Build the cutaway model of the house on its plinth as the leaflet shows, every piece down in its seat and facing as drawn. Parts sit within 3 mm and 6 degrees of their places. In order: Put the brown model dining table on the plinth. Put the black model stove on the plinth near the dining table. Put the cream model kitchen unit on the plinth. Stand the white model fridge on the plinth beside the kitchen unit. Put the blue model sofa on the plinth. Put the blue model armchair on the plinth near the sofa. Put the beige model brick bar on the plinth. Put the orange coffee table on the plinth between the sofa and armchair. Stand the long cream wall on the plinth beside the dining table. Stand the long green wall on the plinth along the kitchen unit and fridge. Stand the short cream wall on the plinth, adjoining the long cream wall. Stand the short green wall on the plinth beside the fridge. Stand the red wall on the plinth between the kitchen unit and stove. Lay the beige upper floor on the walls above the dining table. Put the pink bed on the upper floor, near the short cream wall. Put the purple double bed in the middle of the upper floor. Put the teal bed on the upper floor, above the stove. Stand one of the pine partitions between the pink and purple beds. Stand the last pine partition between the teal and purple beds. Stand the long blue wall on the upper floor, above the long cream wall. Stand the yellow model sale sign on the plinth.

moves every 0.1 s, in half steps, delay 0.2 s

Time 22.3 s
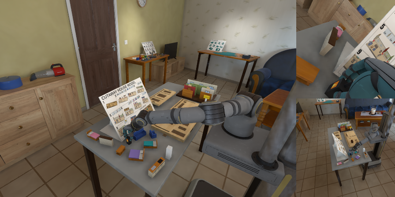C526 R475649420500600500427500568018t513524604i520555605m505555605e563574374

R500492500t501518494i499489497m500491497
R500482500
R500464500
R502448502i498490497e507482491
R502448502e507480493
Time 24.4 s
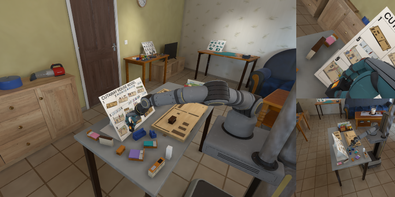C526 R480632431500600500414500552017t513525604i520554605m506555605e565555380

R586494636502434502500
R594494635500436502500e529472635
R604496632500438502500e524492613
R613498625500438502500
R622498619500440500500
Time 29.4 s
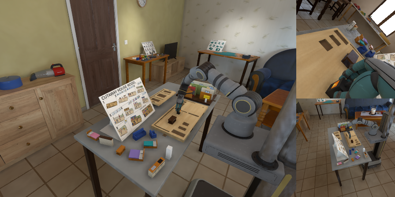C526 R564645496500600498444498417020t513523604i520556606m505555605e583557456

Rt500495500i500505500m500505500
hold
hold
hold
hold
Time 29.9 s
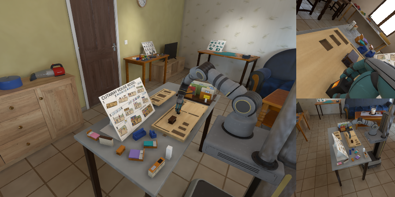C526 R564645496500600498444498417030t513518604i520561605m505561605e583557456

hold
R500490500
R500478500
R500456500
R500436500
R497420495500502502500
R492416489500506502500t500497500i500502500m500503500
R478428473500516500500t500495500i500504500m500504500e500442458
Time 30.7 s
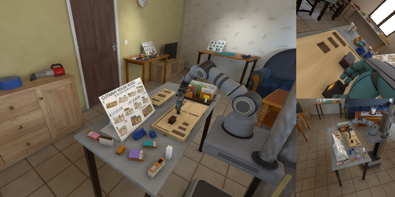C526 R564640496500600498444498417031t513518604i520562605m505561605e584553454

R462446454500528500500m500504500e494440445
R442468427500542500500e490434428
R425484406500554500500e494430414
R413494389500560500500
R408498378500562500500
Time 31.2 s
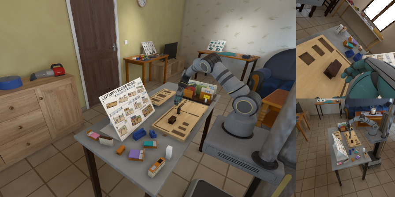C526 R560627492499600499436498423039t512514604i520565605m505565605e584542445

R407498372500560500500
R410498366500558500500
R413498362500556500500
R417500357500554500500
R424500354500552500500
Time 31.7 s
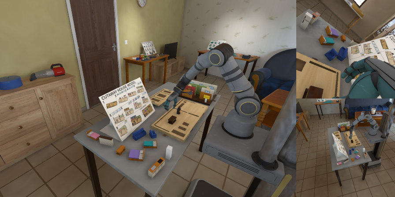C526 R540626467499600500409499459040t512513604i520565605m505566605e586528426

R430500351500550500500
R439498348500550500500e527480435
R447498347500548500500
R460498359500544500500
R474500373500540498500
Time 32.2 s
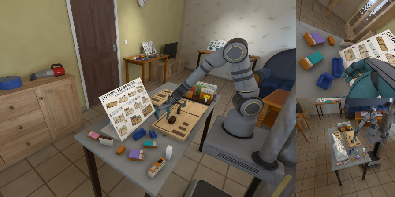C526 R524626437499600500400499495040t512513604i520565605m505566605e593521412

R480502384500538498500
R484500385498538498500
R485498379500540500500
R484498372500544502500e518530385
R487508363502550502500e513538397
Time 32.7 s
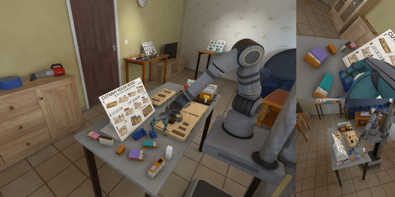C526 R518627411500600501403500524040t512513604i520565605m505566605e594521395

R487526365502554502500e494544416
R491550378500552500500e474554430
R494570404500542500500e459558446
R497580437500530500500e454558457
R497576463500518502500e460550468
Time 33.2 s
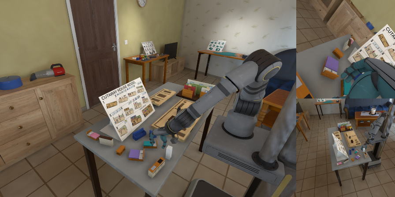C526 R515628387500600501414500552040t512513604i520565605m505566605e595529375

R498560484
R499540494
R500520500498500500500
hold
hold
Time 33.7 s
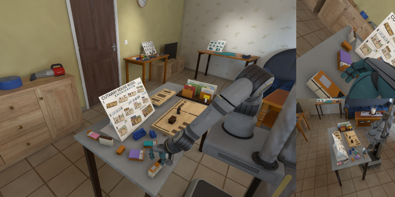C526 R514643375500600501425499566040t512513604i520565605m505566605e588538368

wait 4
R501498504
hold
hold
R500498502
hold
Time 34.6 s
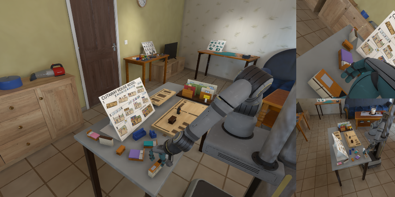C526 R514644375500600501425500566040t512513604i520565605m505566605e587539368

hold
R500506502
R500514502t500503500i500497500m500497500
R500526502t500504500i500498500m500498500
R500534502498500500500t501510499i500495499m500495499
R500534502t500502500i500498500m500499500
R500528502t500499500i500499500
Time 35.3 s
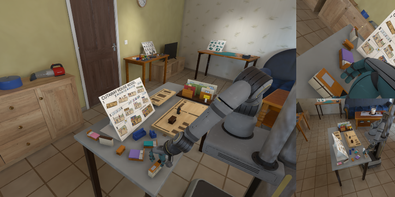C526 R514646376500600501425500566038t513514604i520564606m505564605e586540367

R500516502i500501500
Ri500501500
hold
Rt500502500i500498500m500497500
Rt500508500i500492500m500492500
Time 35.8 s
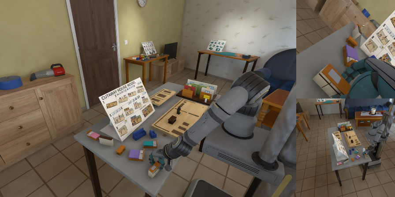C526 R514651376500600500425500566033t513517604i520562605m505563605e585543366

Rt500502500i500498500m500498500
Rt500507499i500497499m500497499
Rt500502500i500496500m500496500
R500500502t500503500i500496500
Rt500498500i500501500m500501500
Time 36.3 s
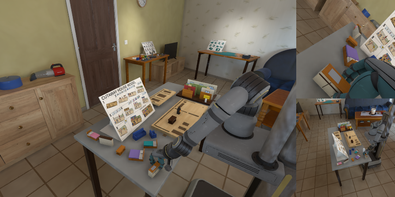C526 R514651375500600500425500566025t513521604i520558605m505558605e585543365

Rt501507498i500499499m500498498
Rt502515496i499495499m500495498
Rt502519495i499492498m500491497
R500498502i499491498
R500490502t501517495i499490497m499490496
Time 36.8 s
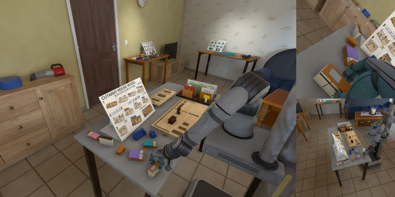C526 R514651375500600500425500566020t513523604i520556605m505556605e585543365

R500480502
R500462502
R502448502
R502448502
R502458502
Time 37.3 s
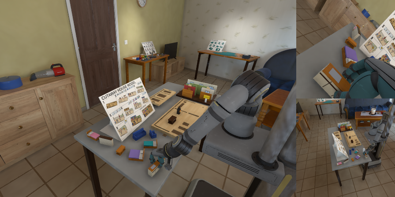C526 R514649375500600500425500566019t513524604i520556605m505555605e585542367

R500474502
hold
hold
hold
hold
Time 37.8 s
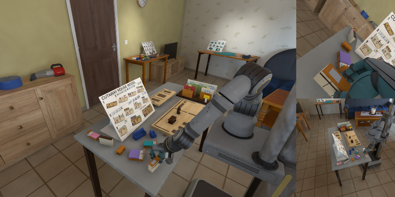C526 R514641375500600500425500566019t513524604i520556605m505555605e587536371

R500490502
R500478502
R499454504e518476515
R501434506
R503422523
R508422544
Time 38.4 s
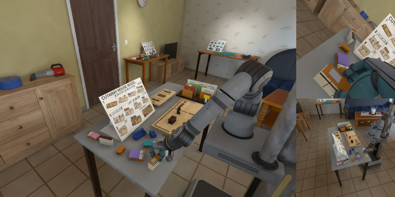C526 R514637376500600500425500566019t513524604i520556605m505555605e588535372

R509438580500498500500
R514458611
R516478642500496502500
R519490660e512474554
R522496671e507480549
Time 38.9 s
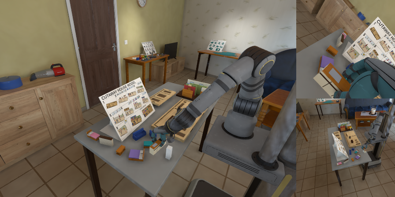C526 R516625388500600500424500565019t513524604i520556605m505555605e594525382

R525498675498498500500e501486549
R529498676498498500500
R533500677500496500500
R540498673
R546500672500496500500t500518494m500491497
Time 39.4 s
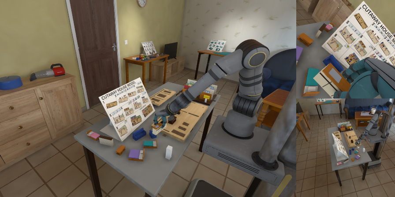C526 R520624419499600499423500564019t513524604i520556605m505555605e595521393

R553498667
R559498664
R566498663500498502500e506500584
R574498662
R580498659500498502500
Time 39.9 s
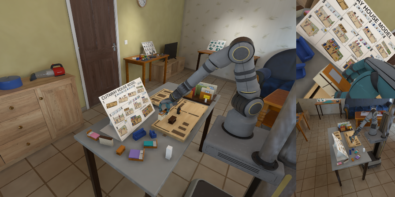C526 R529624453499600499422500562019t512524604i520555605m505556605e594520408

R589498656
R593498653498498500500
R598498651
R600500650500498500500
R602500646500496502500
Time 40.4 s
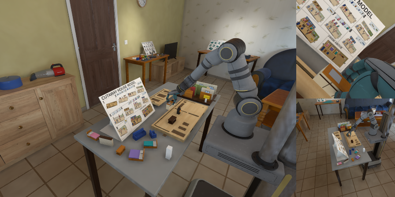C526 R547624487498600498420500561019t512524604i520555605m505556605e593522421

R601510642
R598522637500496502500
R586546621
R570568601500498500500t503518494
R549582570
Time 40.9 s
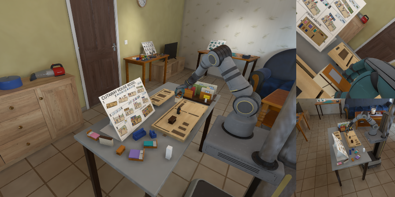C526 R567626516498600497419500559019t512524604i520555605m505556605e590532439

R530586543
R513572522
R505552509
R502528502
hold
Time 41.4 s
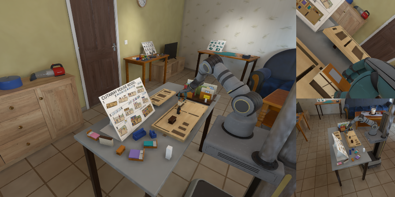C526 R576641528498600496418500558019t513524604i520555605m505555605e591546455

hold
R500500500
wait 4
R498500498
hold
hold
R500498500500498500500
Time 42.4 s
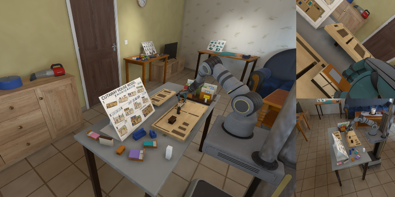C526 R576644528498600497419500558019t513524604i520555605m505555605e591548456

hold
hold
hold
R500500500500502500500
R500504502502504500500
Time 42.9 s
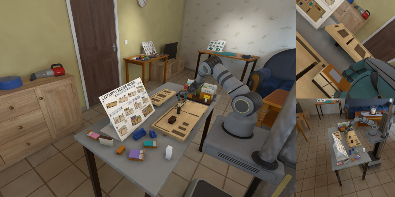C526 R576644528498600497418500557019t513524604i520555605m505555605e591548456

R500506502502504498500
R500508502502504498500
R500508500
R500508500
R500508500
R502506502
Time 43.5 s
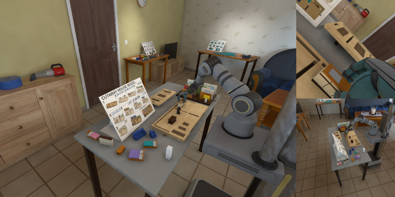C526 R576645528498600498419500559019t513524604i520555605m505555605e591549456

R502504502502500500500
R500502500504500499500
R498504498505500497500
R498504498505500497500
R498504498
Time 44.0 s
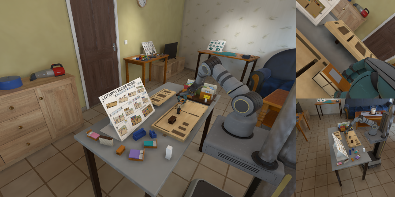C526 R576646528498600499420499559019t513524604i520555605m505555605e591549457

hold
hold
R500500500
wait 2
Rt501510497i499495498m500495498
Rt500501500i500499500m500499500
Rt500499500i500501500m500501500
Rt500499500i500502500m500502500
Rt500498500i500502500m500502500
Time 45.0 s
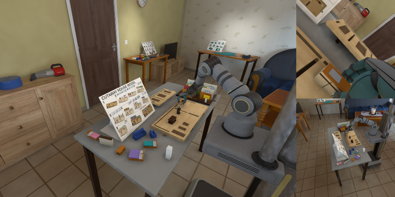C526 R576647528500600501420499559021t512522604i520556605m505556605e590549456

Rt500498500i500503500m500503500
Rt500495500i500505500m500504500
Rt500495500i500504500m500504500
hold
hold
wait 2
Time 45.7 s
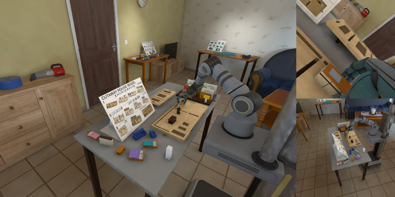C526 R576647528500600501420499559033t512517604i520562605m505562605e590549456

R500490500e493498495
R500480500
R498458498
R499438496500498500500t500497500i500503500m500503500
R490416482500492500500
R483404465500484500500
R471410437500472500500
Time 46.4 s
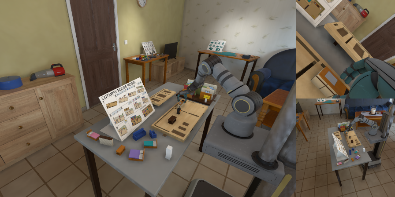C526 R575642528500600501419499559034t512516604i520563605m505563605e590546454

R458426411498462500500
R447452387498450500500
R438472370498444500500e505452438
R435488359498440500500
R432496355498440500500
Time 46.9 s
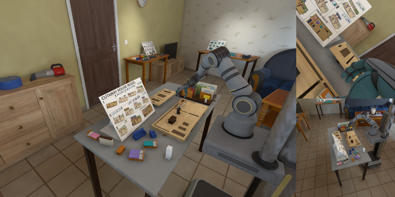C526 R569626515500600501410499543039t512514604i520565605m505565605e592533443

R432500353498442500500
R434500351498442500500
R437500350498444500500
R439500348498444500500
R441500346498446500500
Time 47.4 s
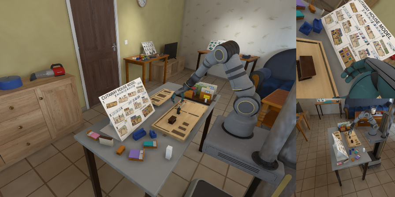C526 R556624487499600501400499504039t512514604i520565605m505565605e593525431

R443500346498448500500
R447500345498448500500
R452500344498450500500
R456500342500450500500
R460500341500450500500
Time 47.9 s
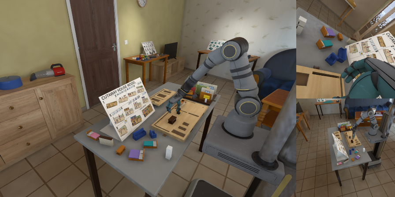C526 R544624456500600501405500468039t512514604i520565605m505565605e596521422

R464500341500450500500
R468500342498450500500e494498461
R474500343498450500500
R477502347498452500500
R483512366498456500500
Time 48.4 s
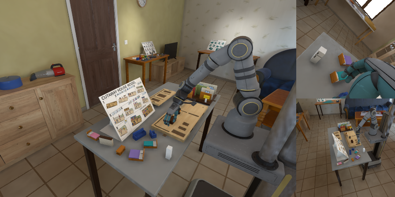C526 R535624424500600501422500437039t512514604i520565605m505565605e598519414

R485524391498464500500
R491544424498474500500
R495556451500484500500
R497554475500490500500
R499542492
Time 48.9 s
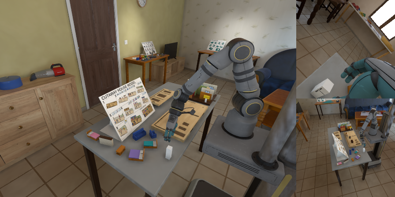C526 R532628398500600500444500417039t512514604i520565605m505565605e592521409

hold
hold
hold
hold
R500506502
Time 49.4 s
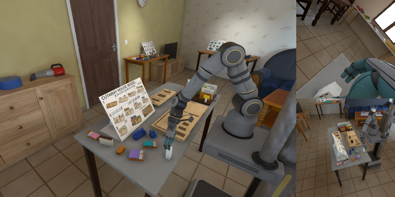C526 R531636394500600501447501415039t512514604i520565605m505565605e586524409

R500516502498502502500t501502500i500498500m500497500
R500530502t501504500i500499500m500498500
R502540502t501511499i499496500m500496499
R502540502t500502500i500499500m500499500
R502532502t500507499i500496500m500495499
R500518502t500496500i500500501m500501500
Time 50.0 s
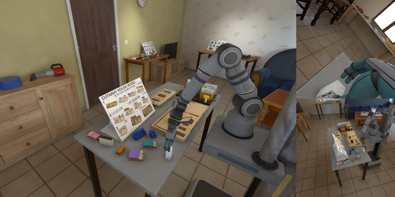C526 R531640394500600500447500415033t513518604i520563605m505563605e583526410

Ri500501500
R500502502t500495501
Rt500501501i500496500m500498501
Rt500508500i500490500m500491500
Rt500503500i500499500m500499500
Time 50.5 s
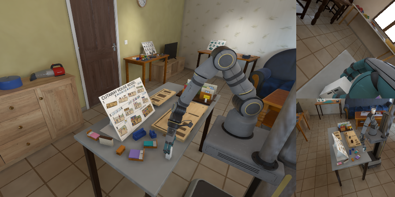C526 R531644394500600500446499416033t513517604i520562605m505563605e580529411

Rt500510498i500497499m500496499
Rt500499500i500499500m500496500
Ri500501500m500496500
Rt500503500i500499500m500499500
Rt501514496i499495498m500498498
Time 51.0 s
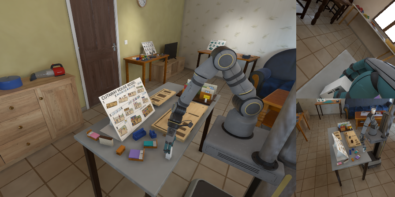C526 R531644394500600500446499416022t513523604i520557605m505557605e580529411

Rt502521493i499491498m500494497
Rm500492497
R500498500i499490498m500491497
R500490500t501517495
R500480500
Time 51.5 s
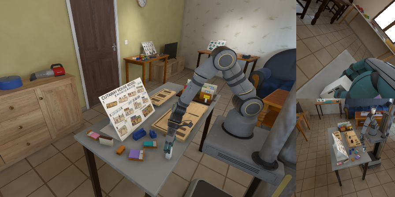C526 R531644394500600500446499416019t513526603i520557605m505557605e580529411

R502462502
R502448502
R502448502
R500458502
R500476502
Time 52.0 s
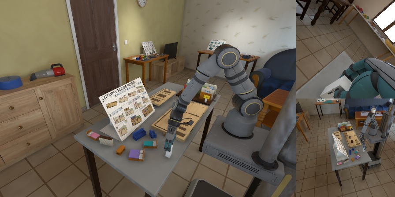C526 R531639394499600500446499416019t513525604i520556605m506557605e583526410

R500488502
hold
hold
hold
R502490512500504500500
